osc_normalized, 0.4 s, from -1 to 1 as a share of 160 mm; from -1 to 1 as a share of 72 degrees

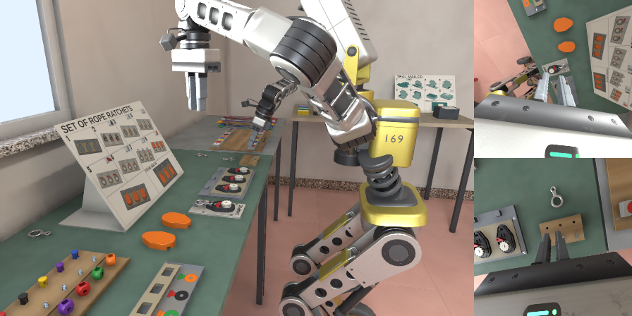R 400 -192 84, 37 3 -93, 7 -100 -1, 10. L 390 330 313, 0 0 -100, 90 -44 0, 18. Base. Camera 89 1001 425, 28 -91 -31, -96 -29 0

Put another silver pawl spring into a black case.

[-0.014, -0.285, -0.236, 0.004, -0.001, 0.009, 0.81, 0.000, 0.000, 0.000, 0.000, 0.000, 0.000, 0.67, 0.000, 0.000, 0.000]
